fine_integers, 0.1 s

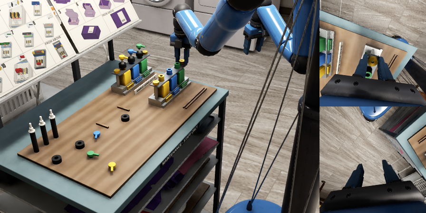R 300 -337 165, 14 -8 -99, 48 88 -1, 53. L 537 -133 128, 0 0 -100, -97 -26 0, 30. Base. Camera -419 1220 941, 53 -66 -54, -79 -61 -3
30028,-33662,16518,7422,28942,-667,5300,53736,-13337,12826,-24878,19166,4,3009,0,0,0

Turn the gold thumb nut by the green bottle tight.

30036,-33658,16516,7421,28942,-670,5300,53753,-13346,12894,-26002,17612,8,1610,3,-10,-1
